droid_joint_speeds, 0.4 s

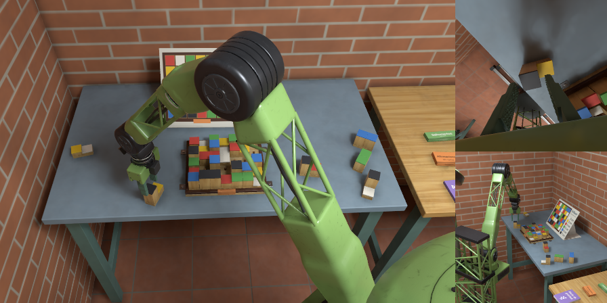R joints -18 29 113 0 38 -15, 721 209 80, 0 0 -100, 53 -85 0, 50. Torso joints 541. Base. Camera -2 470 1074, 52 -41 -75, -62 -79 1

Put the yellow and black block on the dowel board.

[0.00, 0.07, 0.05, 0.00, -0.12, 0.00, 0.52, 0.001, 0.000, 0.000, 0.000]
